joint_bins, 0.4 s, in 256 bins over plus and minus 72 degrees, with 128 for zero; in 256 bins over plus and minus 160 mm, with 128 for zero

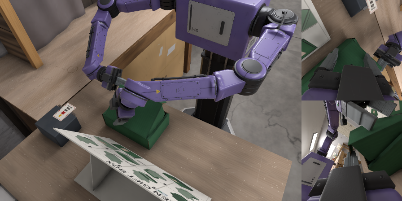R joints 81 58 74 90 28 -76 -47, 494 -127 112, -9 100 0, 67 6 -74, 2. L joints 86 8 96 55 -50 -79 26, 616 -83 107, 2 -57 -82, -63 -65 44, 80. Torso joints 771. Camera 907 373 737, -48 -46 -75, -63 77 -6

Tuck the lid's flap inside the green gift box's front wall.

124 126 131 124 128 126 111 0 128 128 128 128 128 128 128 218 128
